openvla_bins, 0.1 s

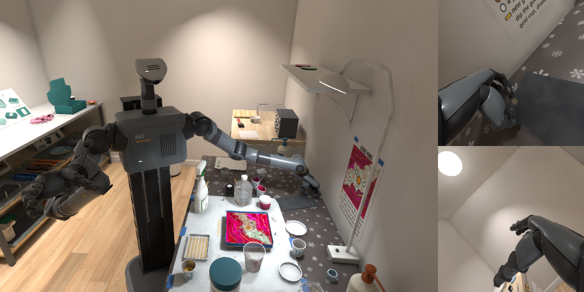R -333 101 554, 73 24 -64, -67 4 -74, 96, tips 17 -13 122, 29 106 123, 6 107 125, -18 107 121. L 529 288 1480, -4 90 44, -95 -17 26, 12, tips 17 -27 108, 26 -66 109, 6 -44 75, -13 -40 67. Base. Camera 881, 2 -91 -42

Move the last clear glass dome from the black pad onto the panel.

128 128 128 128 128 128 255 128 128 128 128 128 128 128 128 128 128 128 128 127 130 129 128 128 128 31 128 128 128 128 128 128 128 128 128 128 128 128 128 128 128
